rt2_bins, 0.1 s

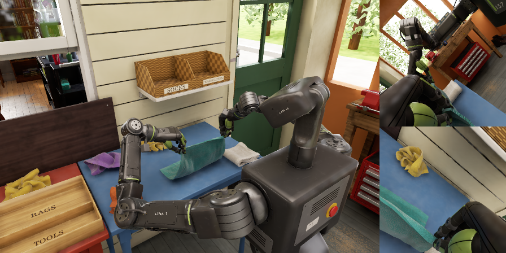R 464 -125 965, 4 0 -100, 100 -2 4, 0, tips 18 45 124, 21 58 128, 5 42 121, -12 47 122, -28 49 109. L 461 110 969, 1 -44 -90, 31 85 -42, 0, tips 17 -43 124, 25 -56 127, 5 -51 127, -12 -50 120, -28 -49 110. Base. Camera -296 553 1536, 74 -48 -46, -55 -83 -2

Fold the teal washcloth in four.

0 122 128 123 127 131 128 255 128 128 128 128 128 128 128 128 128 128 128 128 128 128 128 122 128 123 128 130 127 255 128 128 128 128 128 128 128 128 128 128 128 128 128 128 128 128 128 128
